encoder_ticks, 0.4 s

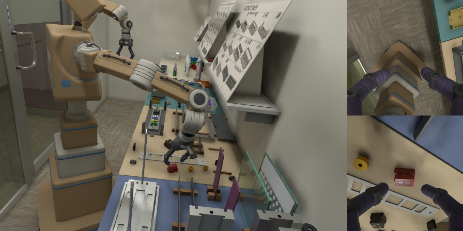R joints 100 67 -134 42 -75 45 -114, 290 -620 62, 0 31 -95, -100 2 0, 48, tips 0 -32 146, 0 32 146. L joints 145 29 -123 115 -67 40 -54, 346 235 283, 0 0 -100, 71 -70 0, 45, tips 0 31 146, 0 -31 146. Torso joints 473. Base. Camera -169 -1300 627, 48 78 -40, 87 -48 12
3186,2813,525,2526,1198,2559,746,48,0,-32,146,0,32,146,3700,2375,653,3353,1280,2500,1434,45,0,31,146,0,-31,146,473,0,0,2048

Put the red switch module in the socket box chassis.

3189,2818,532,2535,1196,2549,751,47,0,-33,146,0,32,146,3700,2375,653,3353,1280,2500,1434,45,0,31,146,0,-31,147,473,0,0,2048
